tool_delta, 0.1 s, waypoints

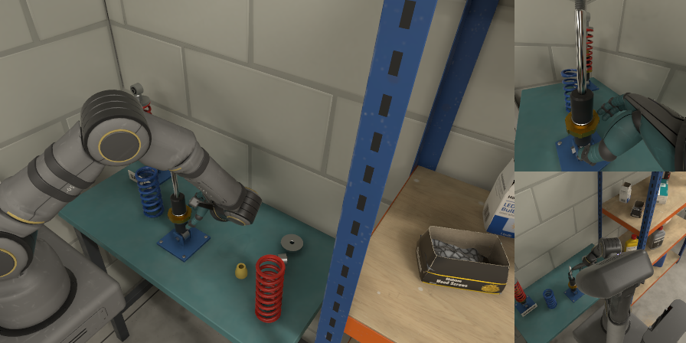R -151 675 683, -64 77 1, 1 -1 100, 58, tips 13 5 105, 18 76 105, 4 75 106. Base. Camera 785, 1 62 79, 100 -1 0

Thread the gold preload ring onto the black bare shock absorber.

R513526512500499500498t500500500i500498501m500499500 B500500500
